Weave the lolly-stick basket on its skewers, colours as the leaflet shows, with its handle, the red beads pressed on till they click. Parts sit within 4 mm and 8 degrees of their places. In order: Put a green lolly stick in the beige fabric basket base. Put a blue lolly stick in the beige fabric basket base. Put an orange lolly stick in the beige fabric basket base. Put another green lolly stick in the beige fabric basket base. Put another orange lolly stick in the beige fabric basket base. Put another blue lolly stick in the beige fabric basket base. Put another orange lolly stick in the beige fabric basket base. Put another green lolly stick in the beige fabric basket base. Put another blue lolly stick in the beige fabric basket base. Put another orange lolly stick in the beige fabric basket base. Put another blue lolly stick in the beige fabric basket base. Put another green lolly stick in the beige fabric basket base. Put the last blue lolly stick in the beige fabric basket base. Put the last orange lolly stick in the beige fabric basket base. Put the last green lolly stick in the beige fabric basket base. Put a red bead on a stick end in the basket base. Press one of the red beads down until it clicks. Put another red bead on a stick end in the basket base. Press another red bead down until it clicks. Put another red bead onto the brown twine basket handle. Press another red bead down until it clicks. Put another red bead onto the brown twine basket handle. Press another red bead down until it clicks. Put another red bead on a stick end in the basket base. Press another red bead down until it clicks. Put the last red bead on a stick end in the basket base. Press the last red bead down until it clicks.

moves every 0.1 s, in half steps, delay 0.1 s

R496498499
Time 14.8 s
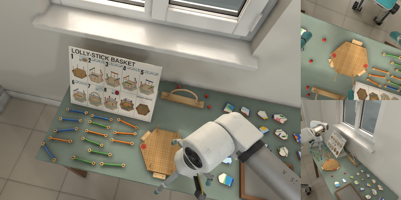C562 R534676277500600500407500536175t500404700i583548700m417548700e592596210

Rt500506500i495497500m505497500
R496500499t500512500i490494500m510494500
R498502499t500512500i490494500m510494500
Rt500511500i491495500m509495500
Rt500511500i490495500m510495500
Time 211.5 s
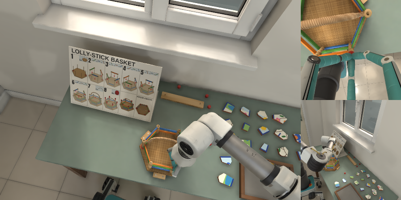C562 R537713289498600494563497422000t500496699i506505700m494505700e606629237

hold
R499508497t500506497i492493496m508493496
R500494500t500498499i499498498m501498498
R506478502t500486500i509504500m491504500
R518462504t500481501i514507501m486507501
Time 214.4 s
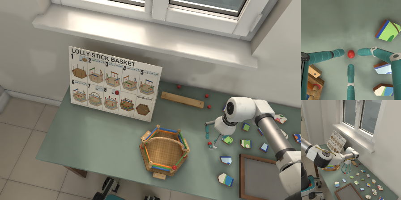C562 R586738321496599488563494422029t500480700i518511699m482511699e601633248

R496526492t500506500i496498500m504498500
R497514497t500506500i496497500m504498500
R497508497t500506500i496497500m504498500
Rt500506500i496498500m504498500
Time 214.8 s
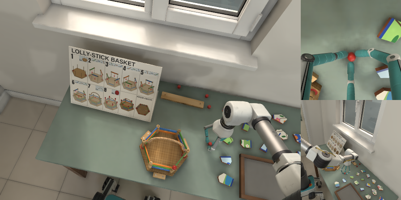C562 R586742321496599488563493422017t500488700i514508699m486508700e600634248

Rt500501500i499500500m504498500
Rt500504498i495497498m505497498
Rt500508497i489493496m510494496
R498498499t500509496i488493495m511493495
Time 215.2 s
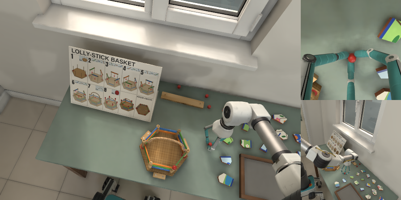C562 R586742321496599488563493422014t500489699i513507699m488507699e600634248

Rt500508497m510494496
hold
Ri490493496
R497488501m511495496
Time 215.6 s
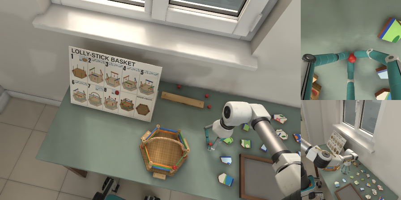C562 R586742321496599488563493422013t500490699i512507699m488506699e600634248

R499470504502500501500
R499446504
R499420502
R493398496
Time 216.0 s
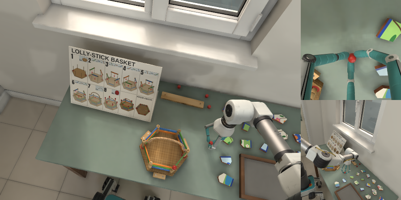C562 R586736321496599489563494422013t500490699i512507699m488507699e602632246

R484380486
R471374467i488492496m511495496
R456382443
R440402421t500510497i486491495m513493495
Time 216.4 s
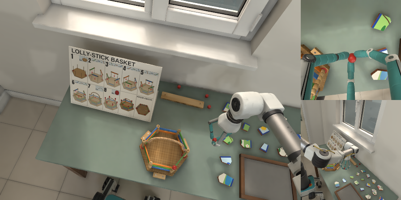C562 R582717318496599490563495422013t500490699i512507699m488507699e607624241

R428428402t500511496i485491493m515492494e529462434
R419452390i484490493
R414474386
R404488391
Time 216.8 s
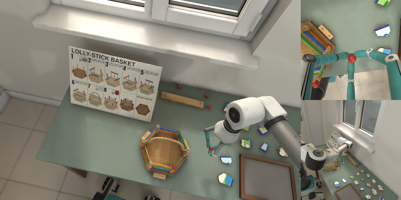C562 R571707301497599490563495422012t500490699i512507699m488507699e612618230

R391494404
R376496428
R364498454
R357498481
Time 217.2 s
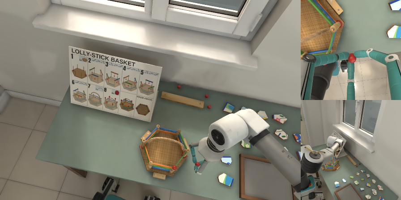C562 R552707288496599490563495422012t500490699i512507699m488507699e611621229

R353498503
R354498518
R354498524e439552610
R369504525
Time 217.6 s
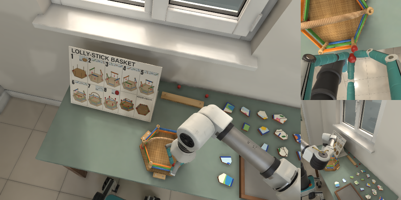C562 R529707290496599489563494422012t500490699i512507699m488507699e603631245

R389516521
R420526513
R451532507
R477528500
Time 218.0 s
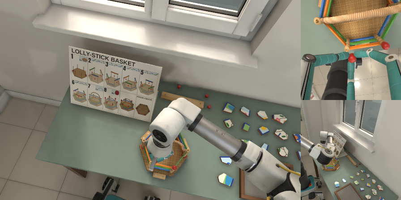C562 R514711293496599489563494422012t500490699i512507699m488507699e594637257

hold
hold
R498500499
hold
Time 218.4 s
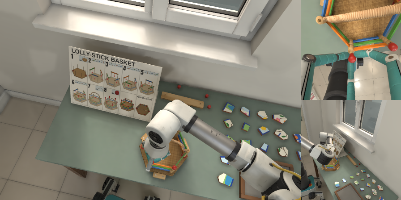C562 R514713293496599489563494422012t500490699i512507699m488507699e593638257

hold
R497500501
R497504503t500510497m516493494
R496506505
R495510502
R496510501
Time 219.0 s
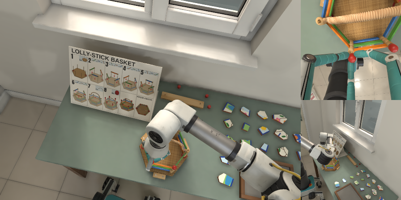C562 R513714294496599489563494422012t500490699i512507699m489507699e593639257

R496512499
R498510499
R498512499
R498510499
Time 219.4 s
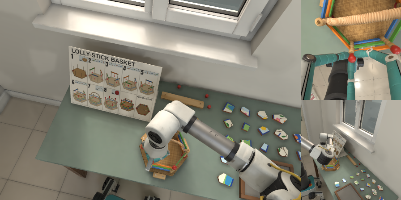C562 R513716294496599489563494422012t500490699i512507699m489507699e593639257

hold
hold
hold
hold
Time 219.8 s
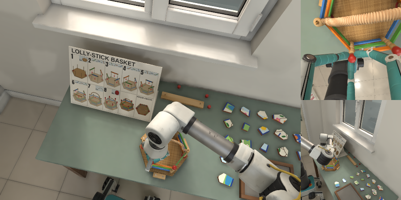C562 R513717294496599489563494422012t500490699i512507699m489507699e592640257

R497500501t500505498i492495497m508496497
Rt500499500i500500501m500500501
Ri501500500m499500500
R498498499t500498500i502500500m499501500
R498496499t500498500i502501499m499501499
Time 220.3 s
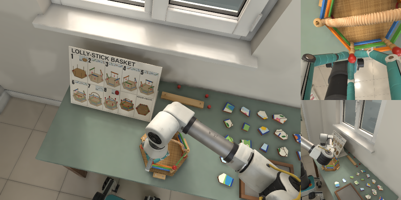C562 R513717294496599489563494422016t500489699i513508700m486508700e592640257

R499494497503500499500t500497500i502501500m499501499
R498486493512500496500t500493500i504502500m496502499
R498482489522500491500i502501500m496502500
R496482488520500492500m498501500
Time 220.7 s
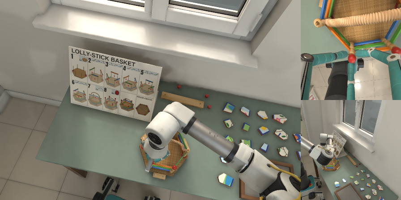C562 R513716294497600492563496422025t500483699i517509699m483510699e593639256

R497488490513500494500
hold
hold
R498498499
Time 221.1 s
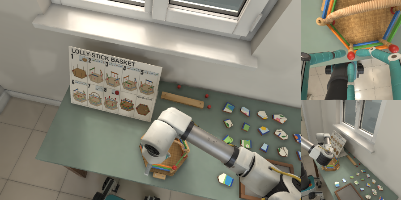C562 R514715293500600500562500422027t500481699i517510699m482510699e594639256

hold
R496496499t500504500i496498500m503498500
R496492499
R496488499t500504500i496498500m503498500
R496488499t500504500i496498500m503498500
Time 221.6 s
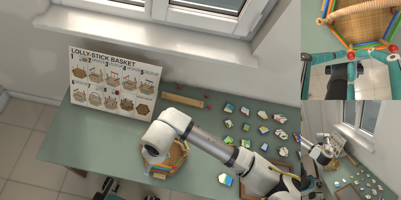C562 R513714293500600500563500422020t500484699i513508699m485509699e594639256

R498488499i496498500
Rt500504500i496498500m503498500
R498492499t500504500i496498500m503498500
Ri496498500
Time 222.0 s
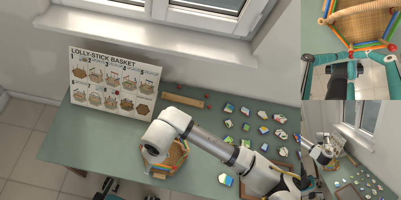C562 R513713293500600500563500422010t500489699i509505699m488507699e594638256

Rt500504500i496498500m503498500
R496502499i496498500m503499500
R496508499t500504500i497498500m503499500
R496514499t500504500m503498500
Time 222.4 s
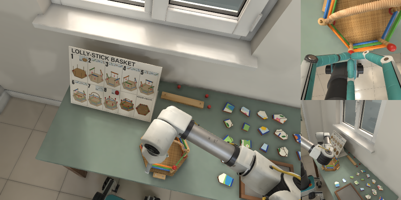C562 R513712293500600500562500422002t500493699i504503700m492505699e594638256

R498514499t500504500i500499500m503498501
R497518497m503498500
R497520497t500501500i501499501m505497500
Rt500508497i492494497m510494496
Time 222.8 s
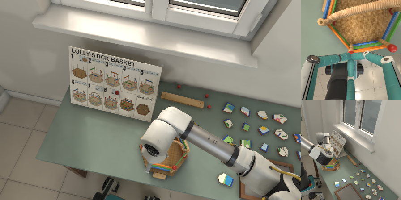C562 R513713293500600500563500422000t500495700i505504699m493504700e594639256

hold
hold
hold
R498506499t500506498i493494498m508495497
R498494499t500498499i501499499m501499498
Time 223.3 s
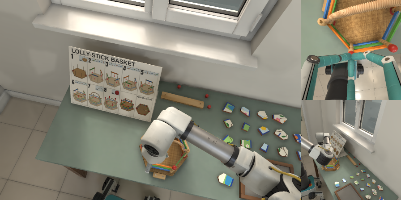C562 R513713293500600500562500422000t500495700i505504698m493504700e594639256

R498474499t500487500i510504501m491504500
R497452501500498500500t500482500i515507501m486508500
R506424508502494501500i513507501m488507501
R518406517502488501500t500494500
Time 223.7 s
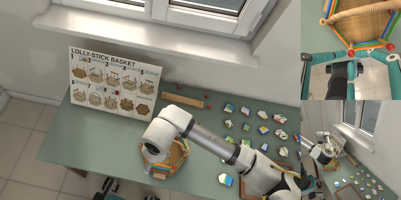C562 R514708293500600500563500423030t500478699i518510699m481511699e594636257

R535400535503476499500
R552406552501464498500
R568422567501456496500
R581442578503452497500
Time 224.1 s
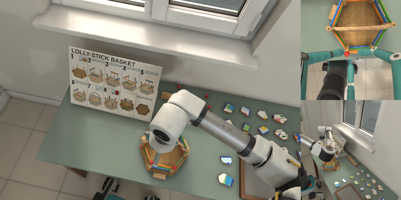C562 R521693301501600501575500434034t500477699i520512699m480511699e599626259

R587462585503452497500
R591478586503450497500
R592488589503450497500
R592494589503450497500
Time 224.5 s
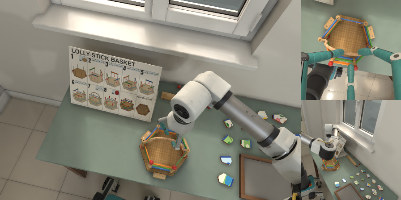C562 R536688315501600503590500457034t500477699i520512699m480511699e603619256

R592496590503450497500
R592498589503450497500
R594498591504452495500
R594498589504452495500
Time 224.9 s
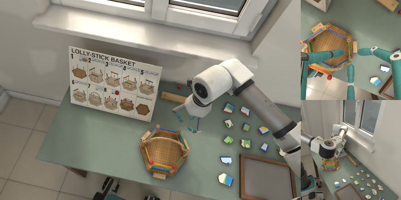C562 R551688330502600504599499483034t500477699i520512699m480511699e604615256

R592502589504450495500
R592506589504450495500
R591514588504450495500
R589524587504450493500
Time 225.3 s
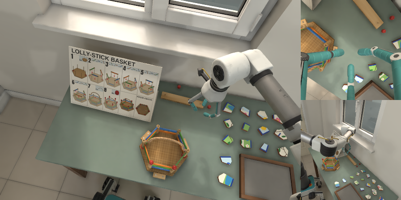C562 R567689344502600506599497511034t500477699i520512699m480511699e603613260

R587536587504450493500
R582548583504450493500
R577562577504450493500
R568576572504452493500
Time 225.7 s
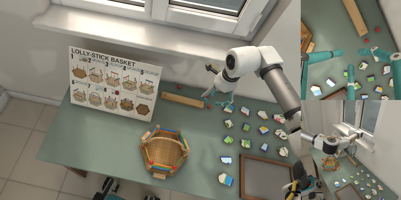C562 R581697358503600508593494537034t500477699i520512699m480511699e599615266

R557594562504454493500
R546606552504458493500
R531608538504466493500
R521600526504478495500
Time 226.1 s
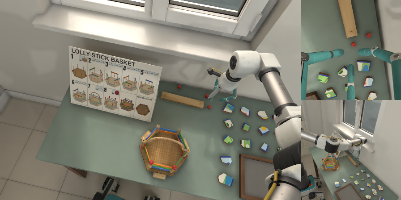C562 R590713368503599510581491558034t500477699i520512699m480511699e592621273

R509580516
R504558508
R501534504
hold
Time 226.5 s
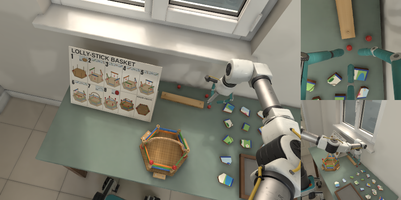C562 R591724370504599511578490562034t500477699i520512699m480511699e587626276

hold
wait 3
R497496497
R497502497e499504504
R497516497e498516506
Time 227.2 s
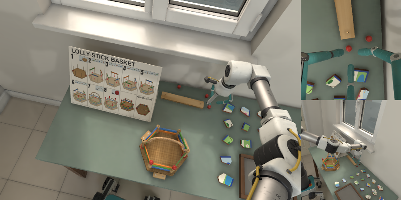C562 R591725371504599512578490562034t500477699i520512699m480511699e586626276

R496534499e497530508
R496548499e497544508
R496554499e497548508
R498546499e500546506
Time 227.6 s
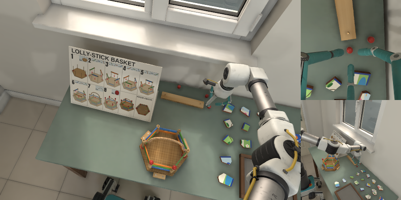C562 R591731370504599511578490562034t500477699i520512699m480511699e586631277

R498528499e505534504
hold
hold
R499496497
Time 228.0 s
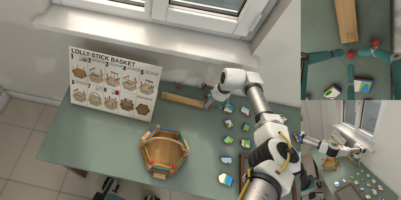C562 R591736371504599512578489562034t500477699i520512699m480511699e588635277

hold
hold
R501514498t500504500i497498500m504498500
R503528499i496498500
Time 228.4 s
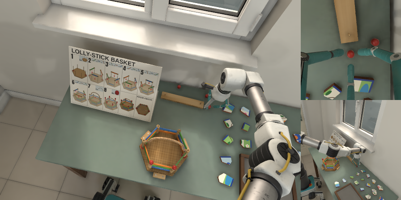C562 R592736371504599512578489562032t500478699i520511699m481511699e587635277

R503534499498498499500t500505500i496498500m504498500
R500528500t500504500i496498500m504497500
Rt500504500i496498500m504497500
R498506499501500498500t500504500i496498500m504498500
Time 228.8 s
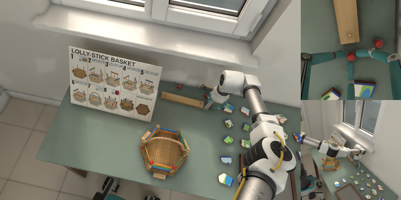C562 R592742371504599511577490562019t500484699i514508699m487507699e585638279

R496500499t500504500i496498500m504498500
Rt500505500i496498500m504498500
Rt500502499i497498499m503498499
Rt500506497i492494496m509495496
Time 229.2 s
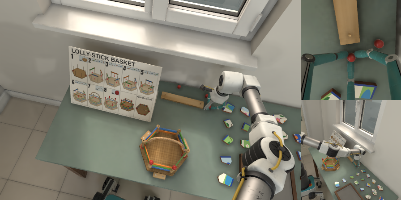C562 R592742371505599511577489562015t500487700i513508700m488507700e585638279

Rt500510496i486491494m515491494
Rt500512496i485491494m515491494
hold
Ri485491494m514492494
